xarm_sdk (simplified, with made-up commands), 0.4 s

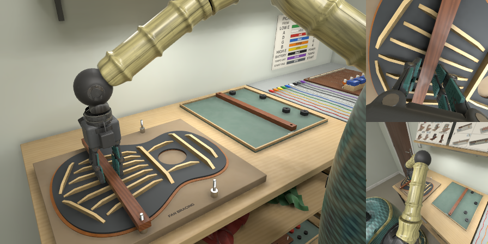R 647 296 63, 0 0 -100, -17 -99 0, 38. Base. Camera 63 554 501, 66 -60 -45, -68 -73 -2
arm.set_servo_cartesian([647.0, 296.1, 63.5, 179.8, 0.1, -9.7])
arm.set_gripper_position(286)
base.move(0.0, 0.0, 0.0)

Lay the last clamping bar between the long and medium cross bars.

arm.set_servo_cartesian([646.2, 296.3, 75.3, 179.8, 0.0, -9.7])
arm.set_gripper_position(279)
base.move(-0.1, 0.1, 0.0)
